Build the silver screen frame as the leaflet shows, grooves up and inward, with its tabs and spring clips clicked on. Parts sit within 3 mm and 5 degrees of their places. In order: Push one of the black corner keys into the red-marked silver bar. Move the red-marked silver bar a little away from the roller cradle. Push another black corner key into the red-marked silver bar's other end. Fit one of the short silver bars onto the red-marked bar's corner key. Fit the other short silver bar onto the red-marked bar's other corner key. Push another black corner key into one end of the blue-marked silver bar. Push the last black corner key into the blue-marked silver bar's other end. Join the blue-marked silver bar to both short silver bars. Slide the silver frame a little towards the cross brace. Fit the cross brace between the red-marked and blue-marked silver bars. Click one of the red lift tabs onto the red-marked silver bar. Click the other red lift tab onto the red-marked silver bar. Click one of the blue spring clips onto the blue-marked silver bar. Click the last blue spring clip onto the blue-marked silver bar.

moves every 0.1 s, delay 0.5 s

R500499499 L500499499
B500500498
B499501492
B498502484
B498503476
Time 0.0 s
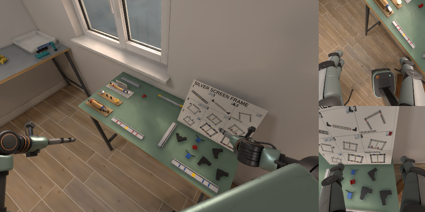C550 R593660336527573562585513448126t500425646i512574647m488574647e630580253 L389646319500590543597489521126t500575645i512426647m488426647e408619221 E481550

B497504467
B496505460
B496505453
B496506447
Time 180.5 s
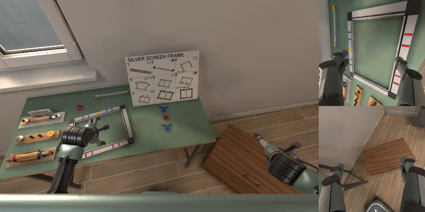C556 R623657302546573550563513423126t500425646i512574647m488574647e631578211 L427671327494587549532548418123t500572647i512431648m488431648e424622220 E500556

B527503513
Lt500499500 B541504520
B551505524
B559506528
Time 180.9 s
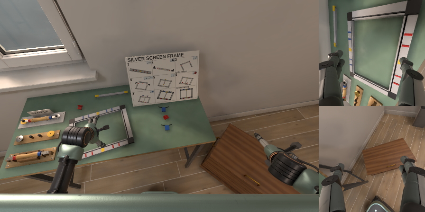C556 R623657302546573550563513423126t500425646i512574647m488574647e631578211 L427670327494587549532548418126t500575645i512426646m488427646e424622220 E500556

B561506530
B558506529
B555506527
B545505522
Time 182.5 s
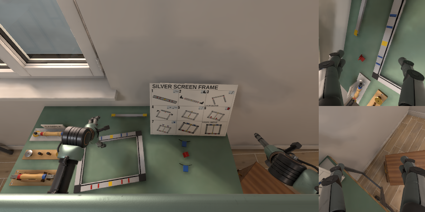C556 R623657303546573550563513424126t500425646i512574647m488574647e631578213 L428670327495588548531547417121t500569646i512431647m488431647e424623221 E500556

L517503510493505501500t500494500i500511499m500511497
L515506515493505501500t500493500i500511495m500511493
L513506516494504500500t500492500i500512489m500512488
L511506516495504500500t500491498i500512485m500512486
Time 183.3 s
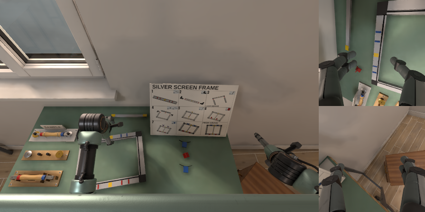C556 R623658302546573550563513423126t500425646i512574647m488574647e631578211 L442670328497596529516529406076t500551646i512458644m488459643e444626231 E500556

L507508518497502500500t500490492i500505500m500504500
L507508518497502500500t500492496i500502500
L506508517497502500500t500494499
L506508517498502500500t500495500
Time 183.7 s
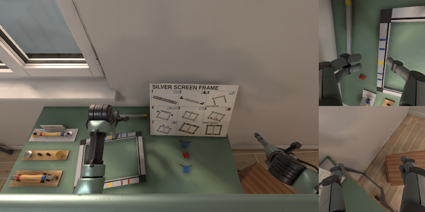C556 R623658302546573550563513423126t500425646i512574647m488574647e631578211 L447674336498597523510523403047t500538638i512473631m488474630e449625244 E500556

L506507518498502500500t500496500
L505507518498503500500
L505508518498502500500
L505508518498502499500
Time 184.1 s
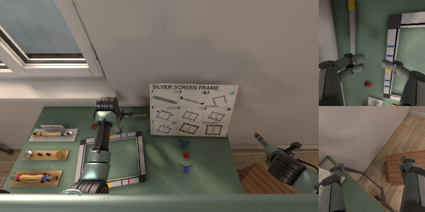C556 R623658302546573550563513423126t500425646i512574647m488574647e631578211 L451678344499598518507518402033t500527629i512478631m488478630e450623255 E500556

L505507518498502499500
L504508516498502500500
L504508514
L502506508499501500500
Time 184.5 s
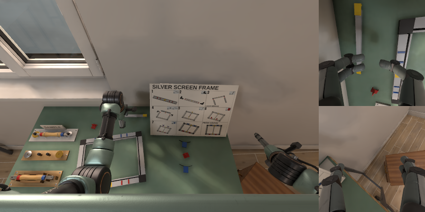C556 R623658302546573550563513423126t500425646i512574647m488574647e631578211 L453681351499599515503515401029t500524629i512478631m488478630e451621262 E500556

L500504502
L499503500
L499502500
hold
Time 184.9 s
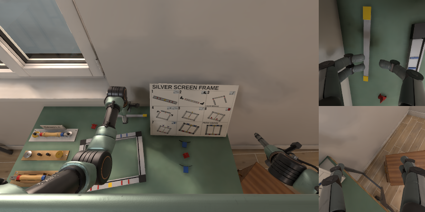C556 R623658302546573550563513423126t500425646i512574647m488574647e631578211 L456686360500599511501511401029t500524629i512478631m488478630e451615275 E500556

L499500499
hold
hold
hold
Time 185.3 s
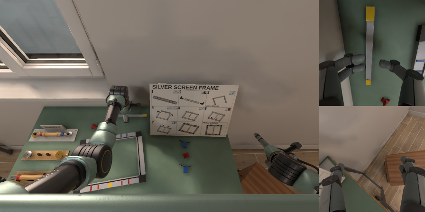C556 R623658302546573550563513423126t500425646i512574647m488574647e631578211 L456687361500599510500510401029t500524629i512478631m488478630e451613277 E500556

L499503502
L498507504
L498509505
L499512505
L499511503
L499510500
L500506498
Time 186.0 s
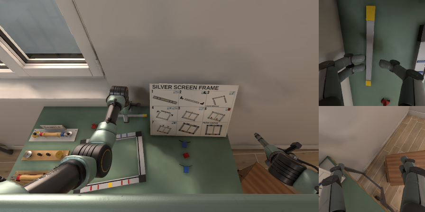C556 R623658302546573550563513423126t500425646i512574647m488574647e631578211 L456689362500599510500510401029t500524629i512478631m488478630e450612279 E500556

L500503499
hold
hold
hold
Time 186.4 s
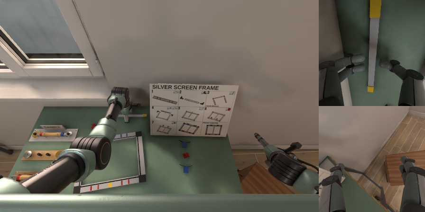C556 R623658302546573550563513423126t500425646i512574647m488574647e631578211 L455694364500599510500510401029t500524629i512478631m488478630e450609283 E500556

Lt500496500i500505500m500505500
hold
Li500505500
Lt500497500i500505500m500505500
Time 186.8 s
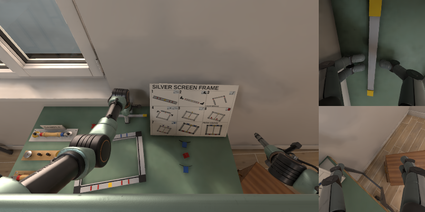C556 R623658302546573550563513423126t500425646i512574647m488574647e631578211 L456695364500599510500510401028t500523629i512478631m488478630e450609283 E500556

Li500505500m500505500
Lt500497500i500505500m500505500
Lt500497500i500505500m500505500
Lt500501500i500505500m500505500
Lt500500499i500501499m500501499
L499500499t500497498i500502498m500502498
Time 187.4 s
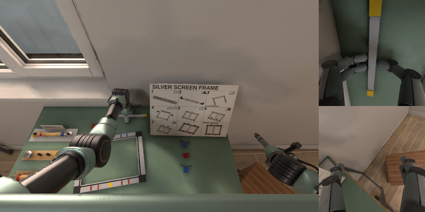C556 R623658302546573550563513423126t500425646i512574647m488574647e631578211 L456696364500599510500510401018t500519629i512484631m488484630e450609283 E500556

Lt500494497i500503497m500502498
L499500499
L499500499t500494498i500505498m500504498
L499500499
L499501499
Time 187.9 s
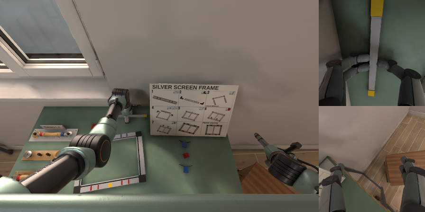C556 R623658302546573550563513423126t500425646i512574647m488574647e631578211 L456695364500599510500510401014t500519629i512488631m488489631e450609283 E500556

hold
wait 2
L499493499
L498487496501502500500
L496483484500509500500
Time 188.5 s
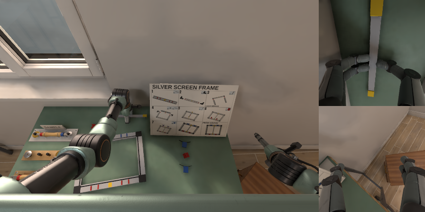C556 R623658302546573550563513423126t500425646i512574647m488574647e630578211 L456696364500599510500510401012t500517628i512488630m488488630e450609284 E500556

L492483470499517500500
L490484462499523500500
L489488458499526500500
L488491457499527500500
L488493459499526500500
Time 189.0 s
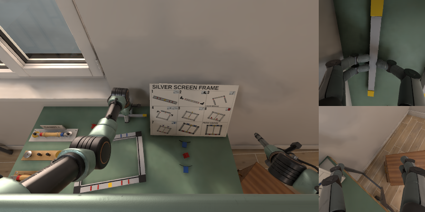C556 R623658302546573550563513423126t500425646i512574647m488574647e631578211 L455692362500599511497511401012t500517629i512488630m488488630e450613277 E500556

L489496459499526500500
L489498459499526500500
L489499458499526500500
L489500459500526499500
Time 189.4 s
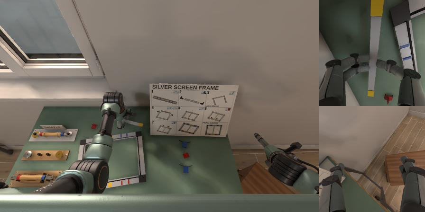C556 R623657302546573550563513423126t500425646i512574647m488574647e631578211 L452687349503600509469510406012t500517629i512488630m488488630e448620264 E500556

L488503457500527499500
L489504457500527499500
L490505460500525499500
L490507462501524499500
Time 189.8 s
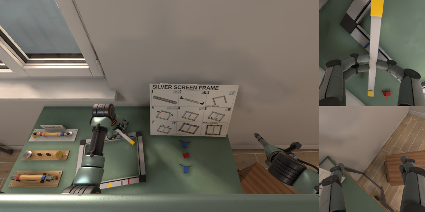C556 R623658302546573550563513423126t500425646i512574647m488574647e631578211 L448685330506600506434509425012t500517629i512488630m488488630e444625247 E500556

L492510470501519499500
L494511481500511499500
L497509492499505500500
L499507497
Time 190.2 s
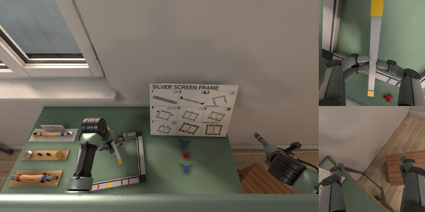C556 R623657302546573550563513423126t500425646i512574647m488574647e631578212 L443686311509600503409510461012t500517629i512488630m488488630e436625227 E500556

L500504500500500500500
hold
hold
L499500499
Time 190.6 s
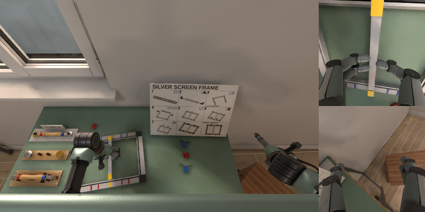C556 R623657302546573550563513423126t500425646i512574647m488574647e631578212 L440690300511599502402511482012t500517629i512488630m488488630e432624220 E500556

hold
hold
hold
L500499498
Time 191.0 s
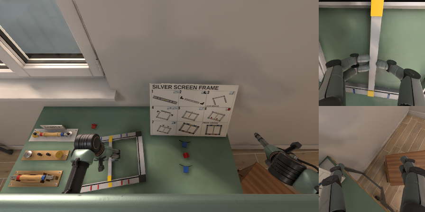C556 R623658302546573550563513423126t500425646i512574647m488574647e631578211 L440692299511599501402511484012t500517629i512488630m488488630e432624220 E500556

L500498497499500501500
L501498497498500501500
L501498498498500500500
L500502499498500500500
L499505499498500500500
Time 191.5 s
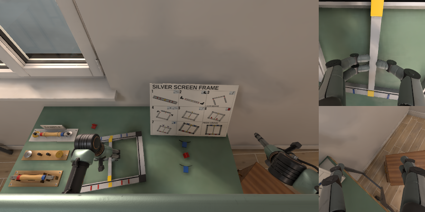C556 R623657302546573550563513423126t500425646i512574647m488574647e631578211 L440692299511599501402511484012t500517629i512488630m488488630e433624220 E500556

L499504500
L499501501
L499500501
hold
